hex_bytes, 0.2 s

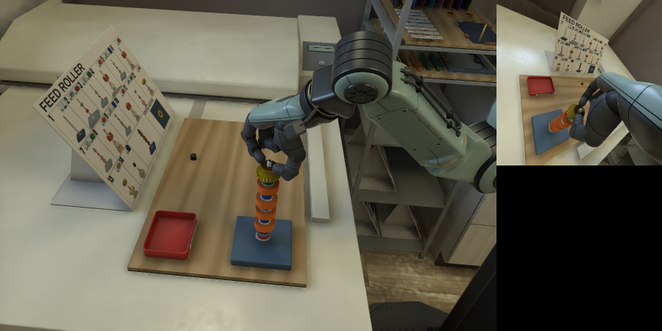R 53 444 533, 0 100 0, -64 0 77, 11, tips 22 35 128, 24 77 131, 8 53 77, -14 51 69. Base. Camera 663, 2 64 77, 100 -3 0

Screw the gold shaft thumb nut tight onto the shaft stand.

80380E8028047F741EE457F67F38037FF80D800800800800800800800800800800
